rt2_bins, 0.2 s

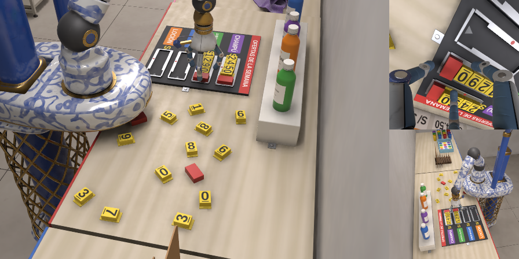R 341 284 51, -1 0 -100, -2 100 0, 79, tips 0 -51 147, 40 22 147, -40 22 147. Base. Camera 601 -959 945, -17 71 -68, 97 22 0

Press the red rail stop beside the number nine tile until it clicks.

0 129 148 128 126 128 126 119 128 130 128 128 128 128 128 128 128 128 128 128
